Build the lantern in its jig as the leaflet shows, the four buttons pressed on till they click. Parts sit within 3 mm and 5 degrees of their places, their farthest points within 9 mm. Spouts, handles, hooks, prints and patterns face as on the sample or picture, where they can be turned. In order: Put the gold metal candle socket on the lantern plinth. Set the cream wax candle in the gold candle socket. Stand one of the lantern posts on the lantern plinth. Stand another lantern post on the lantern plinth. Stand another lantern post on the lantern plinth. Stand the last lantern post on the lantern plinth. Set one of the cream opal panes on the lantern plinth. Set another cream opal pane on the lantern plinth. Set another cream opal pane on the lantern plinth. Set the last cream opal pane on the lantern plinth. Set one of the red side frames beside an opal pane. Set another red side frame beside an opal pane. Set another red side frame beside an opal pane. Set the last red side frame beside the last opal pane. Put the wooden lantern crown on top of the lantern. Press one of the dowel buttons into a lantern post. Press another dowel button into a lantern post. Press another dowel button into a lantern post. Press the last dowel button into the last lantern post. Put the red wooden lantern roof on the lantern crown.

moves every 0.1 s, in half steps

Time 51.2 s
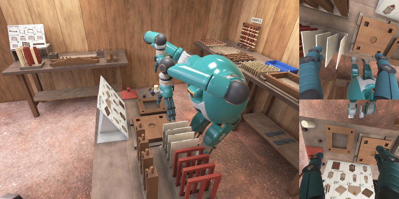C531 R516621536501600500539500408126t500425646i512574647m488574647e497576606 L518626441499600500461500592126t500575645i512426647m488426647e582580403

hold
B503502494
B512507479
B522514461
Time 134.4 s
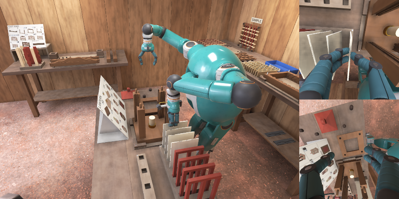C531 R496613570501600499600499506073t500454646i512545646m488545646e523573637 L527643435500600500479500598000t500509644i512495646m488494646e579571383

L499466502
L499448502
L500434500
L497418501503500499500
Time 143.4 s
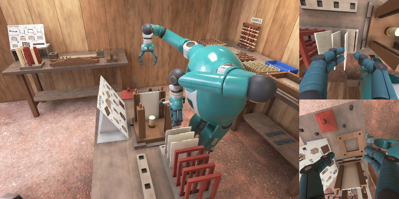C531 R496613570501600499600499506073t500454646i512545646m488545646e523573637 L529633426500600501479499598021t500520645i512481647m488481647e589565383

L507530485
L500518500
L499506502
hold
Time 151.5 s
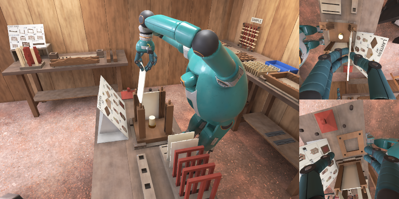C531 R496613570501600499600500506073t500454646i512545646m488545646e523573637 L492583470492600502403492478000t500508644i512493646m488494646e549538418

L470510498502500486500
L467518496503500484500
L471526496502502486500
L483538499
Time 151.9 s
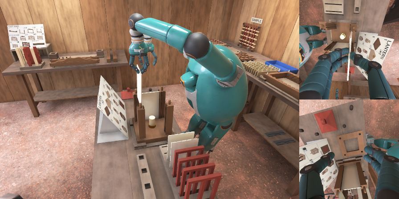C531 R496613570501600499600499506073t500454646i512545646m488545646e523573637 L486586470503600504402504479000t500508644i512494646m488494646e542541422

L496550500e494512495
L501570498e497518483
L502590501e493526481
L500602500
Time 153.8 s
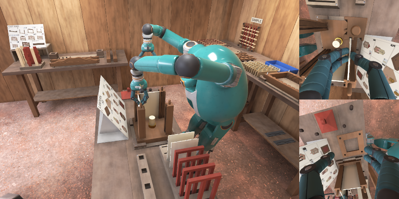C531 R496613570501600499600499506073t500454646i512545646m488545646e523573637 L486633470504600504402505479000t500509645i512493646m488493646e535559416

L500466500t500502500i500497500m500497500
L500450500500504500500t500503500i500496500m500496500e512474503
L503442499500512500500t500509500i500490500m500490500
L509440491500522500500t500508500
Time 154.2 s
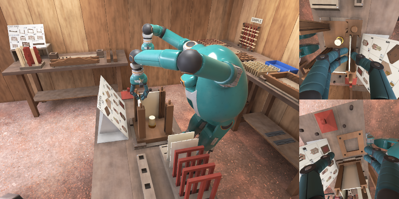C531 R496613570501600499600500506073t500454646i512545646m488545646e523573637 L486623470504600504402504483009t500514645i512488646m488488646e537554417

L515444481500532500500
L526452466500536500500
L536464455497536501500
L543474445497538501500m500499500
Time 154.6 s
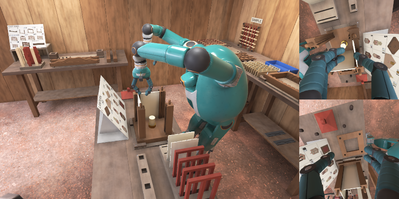C531 R496613570501600499600499506073t500454646i512545646m488545646e523573637 L490614465504600503400504504021t500520645i512482646m488482646e544551411

L549482441500538500500
L552490438500538500500
L551496440500538500500
L549502441500536500500e559506456
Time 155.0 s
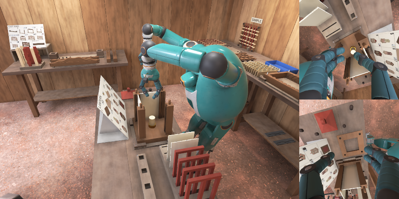C531 R496613570501600499600499506073t500454646i512545646m488545646e523573637 L502610450503600501407503536021t500520645i512481646m488481647e556552400

L548506443500536500500
L550508443499538502500
L550512443499538502500
L550516443500538500500
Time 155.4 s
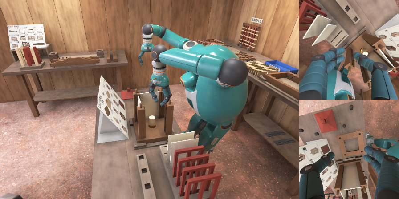C531 R496613570501600499600499506073t500454646i512545646m488545646e523573637 L513612438502600500420502560021t500520645i512481646m488481647e570555391

L548518443500538500500
L549524441500536500500
L547528440500536500500
L544532441502538501500
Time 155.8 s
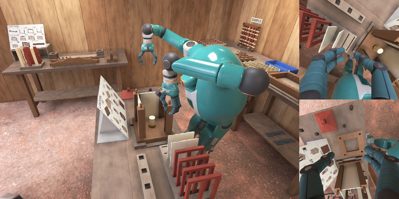C531 R496613570501600499600499506073t500454646i512545646m488545646e523573637 L523617425501600499440501580021t500520645i512481646m488481647e585560385

L541536444502538501500
L536544455500538500500
L527550464499538502500
L518554475501534503500
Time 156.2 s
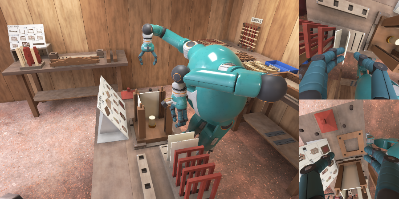C531 R496613570501600499600499506073t500454646i512545646m488545646e523573637 L531626415500600500464500593021t500520645i512481646m488481647e598565382

L510554487502530501500
L504546495500518500500
L501534498500508500500
L500518500
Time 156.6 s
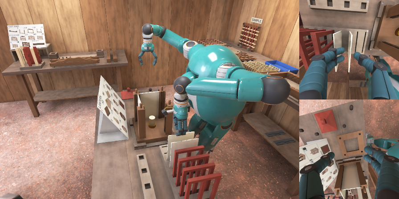C531 R496613570501600499600499506073t500454646i512545646m488545646e523573637 L532636413500600500478500598021t500520645i512481646m488481647e599566382

L500506500
hold
hold
hold
L498512504t500496500i500504500m500505500
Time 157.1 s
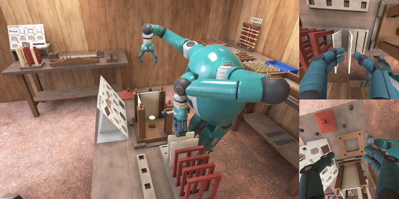C531 R496613570501600499600499506073t500454646i512545646m488545646e523573637 L532637413500600501479499598021t500520645i512481646m488481647e599566382

L497524507
L498530505
L497524503t500496500i500504500m500505500
L499514502i500504500m500505500
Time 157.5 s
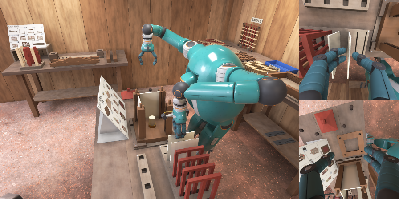C531 R496613570501600499600499506073t500454646i512545646m488545646e523573637 L532642414500600501479499598013t500516645i512485646m488486647e597567382

Lt500496500i500504500m500505500
Lt500496500i500504500m500505500
Li500504500m500505500
Lt500496500i500504500m500505500
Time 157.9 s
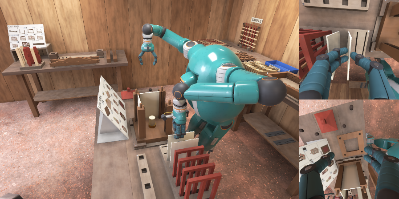C531 R496613570501600499600499506073t500454646i512545646m488545646e523573637 L532643414500600501479499598003t500511645i512490646m488491647e597567382

Lt500501501i500504501m500501500
Lt500501500i500504500
Lt500495498i500503499m500506498
Lt500481491i500511494m500515493
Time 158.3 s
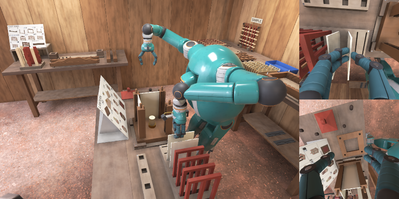C531 R496613570501600499600499506073t500454646i512545646m488545646e523573637 L532643414500600501479499598002t500512646i512493647m488493647e597567382

Lt500471483i500519489m500523488
Lt500470480i500522487m500524486
L500500500t500471481m500525486
hold
hold
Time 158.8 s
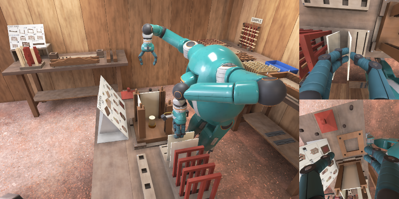C531 R496613570501600499600499506073t500454646i512545646m488545646e523573637 L532643414500600500479500598000t500508644i512494646m488494646e597567382

L500484500
L500466500
L500448500
L499438502500504500500
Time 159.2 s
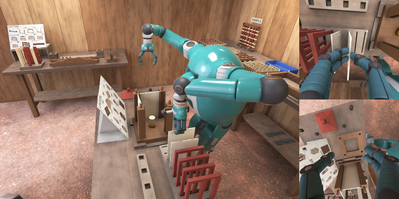C531 R496613570501600499600499506073t500454646i512545646m488545646e523573637 L532635414500600500479500598000t500508644i512494646m488494646e598566382

L495426506501514498500
L491418511503526499500
L484414521504534500500
L478412530505536498500e463478510
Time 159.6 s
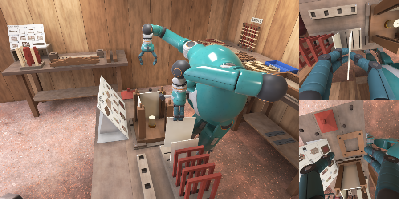C531 R496613570501600499600499506073t500454646i512545646m488545646e523573637 L529617418500600502499498600000t500508644i512494646m488494647e597564383

L473412536503536497500e453472512
L469412539503536497500e447468516
L470414541503536497500
L472418542503536497500
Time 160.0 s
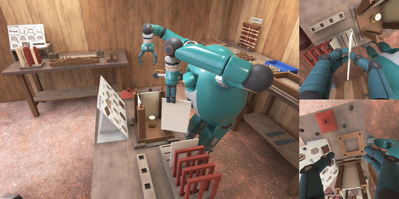C531 R496613570500600499600500506073t500454646i512545646m488545646e523573637 L524601425502600504522496597000t500508644i512494646m488494647e586557386

L475422546503536497500
L475424550503536497500
L476426557503536497500
L477426564503536497500e441462544
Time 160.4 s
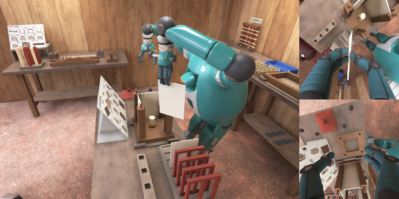C531 R496613570501600499600499506073t500454646i512545646m488545646e523573637 L518582437506600505551492586000t500508644i512494646m488494647e573551392

L479430570502538496500e444456551
L480436572502536496500e442462555
L483444576502536496500e453456560
L483454576502536496500e465452563
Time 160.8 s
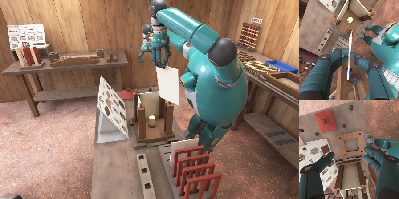C531 R496613570501600499600499506073t500454646i512545646m488545646e523573637 L514569453510599504572490569000t500508644i512494646m488494647e561542404

L484460578503536497500e470452567
L484472583502536496500e461468568
L484490589502536496500e452482568
L483502596502536496500t500473483i500523487m500526485e452490568
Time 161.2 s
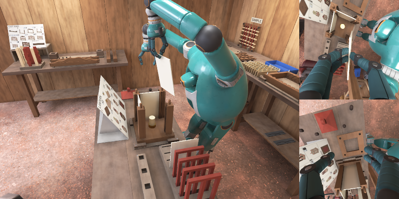C531 R496613570501600499600499506073t500454646i512545646m488545646e523573637 L511564469513599502586487549000t500508644i512494646m488494647e552534419

L485520592502536496500e451498565
L488532580500536496500
L492548551499530497500
L495558526501524498500
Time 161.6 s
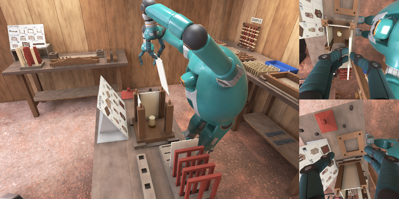C531 R496613570501600499600499506073t500454646i512545646m488545646e523573637 L508571486517599498595485526000t500508644i512494646m488494647e543535430

L499550508
L499536502
L501518498500500500500
hold
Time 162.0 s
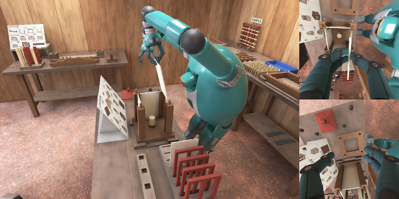C531 R496613570501600499600499506073t500454646i512545646m488545646e523573637 L508579487517599498597484520000t500508644i512494646m488494647e540539429

L500500500
hold
hold
hold
hold
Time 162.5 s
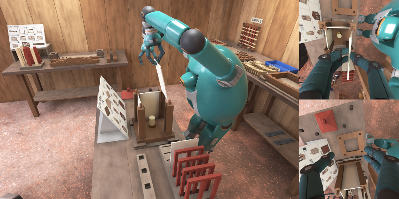C531 R496613570501600499600499506073t500454646i512545646m488545646e523573637 L508579487517599498597484520000t500508644i512494646m488494647e540539429

L499500502
L498504505498502499500
L498506504
L499508502
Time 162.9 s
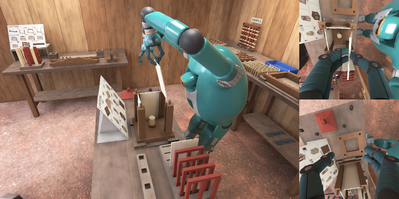C531 R496613570501600499600499506073t500454646i512545646m488545646e523573637 L508580487517599497597484520000t500508644i512494646m488494647e540539430

L500508500
L500506500
L497502501
L497502503
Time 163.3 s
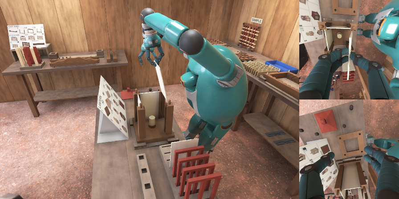C531 R496613570501600499600499506073t500454646i512545646m488545646e523573637 L507582487517599497597484520000t500508644i512494646m488494647e539540429

L496500505
L497500503499500502500e505492504
L506500501499500506500
L519500497500498511500
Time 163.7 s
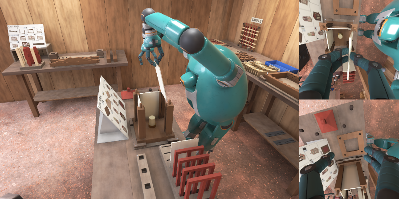C531 R496613570501600499600499506073t500454646i512545646m488545646e523573637 L507582488515599496597486520000t500508644i512494646m488494647e540539430

L528500497501498513500
L528500497502500514500
L518500499
hold
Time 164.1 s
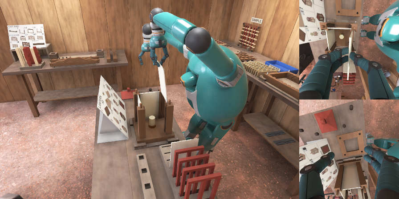C531 R496613570501600499600499506073t500454646i512545646m488545646e523573637 L512582488506600497598494520000t500508644i512494646m488494647e544537425

hold
hold
L517504501499500508500
L532510501497500516500
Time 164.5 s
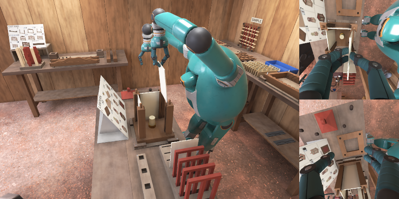C531 R496613570501600499600499506073t500454646i512545646m488545646e523573637 L514583488502600497598498520000t500508644i512494646m488494647e545537424

L537516501497500516500
L530524502498500514500
L516538503
L505550502e498506495
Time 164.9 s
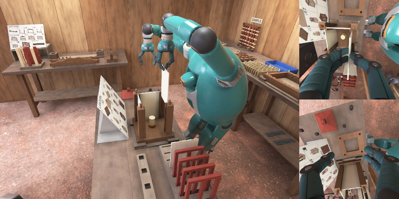C531 R496613570501600499600500506073t500454646i512545646m488545646e523573637 L519588488494600495598507520000t500508644i512494646m488494647e548536421

L500572500
L500590500
L500600500500500500500
L500600500e472532503
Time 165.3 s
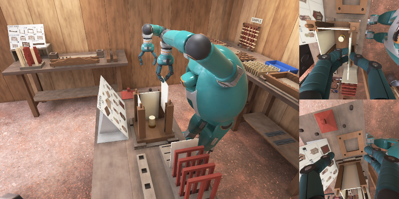C531 R496613570501600499600499506073t500454646i512545646m488545646e523573637 L519609488494600495598507520000t500508644i512494646m488494647e544542420

L500600500500498500500e472532505
L500596500e469534506
L500576500
L500556500
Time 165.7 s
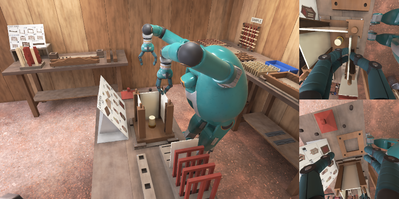C531 R496613570501600499600499506073t500454646i512545646m488545646e523574637 L519628488494600495598507521000t500508644i512494646m488494647e538549421

L500536500
L502528501
L500514500t500473484m500527484
L500504500
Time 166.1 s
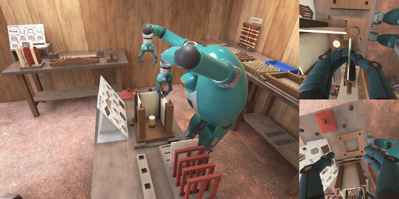C531 R496613570501600499600500506073t500454646i512545646m488545646e523573637 L519633489494600495598507521000t500508644i512494646m488494647e536552421

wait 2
Lt500486493i500512494m500514493
L500494500t500500499i500501500m500501500
L500480500t500501500i500499500m500499500
L500466500t500502500i500497500m500497500
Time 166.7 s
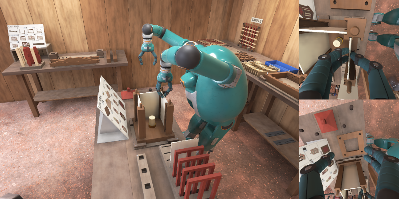C531 R496613570501600499600499506073t500454646i512545646m488545646e523573637 L519631488494600496598507521001t500511645i512493646m488493647e536551421

L502454495500496500500t500503500i500496500m500496500
L503448484500488500500t500508500i500491500m500490499
L507456459500478500500t500508500i500490500m500490499e542478464
L514468436501468498500e557482447
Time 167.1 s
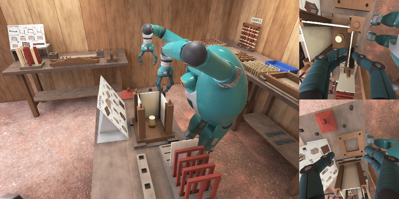C531 R496613570501600499600499506073t500454646i512545646m488545646e523573637 L520621484494600495595507529014t500517645i512485646m488485646e542547416

L518472422501464498500m500496500
L519476419501462498500
L518474422501462498500
L517476424501462498500
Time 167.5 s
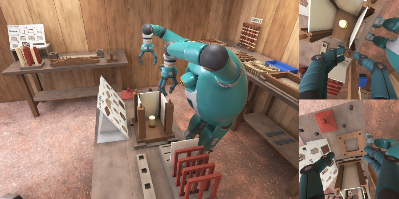C531 R496613570501600499600499506073t500454646i512545646m488545646e523573637 L524616467497600495584505555021t500519645i512481646m488481646e557547403

L515480423501462498500
L516484422501464498500e573512454
L516488417501464498500
L515492414500462500500
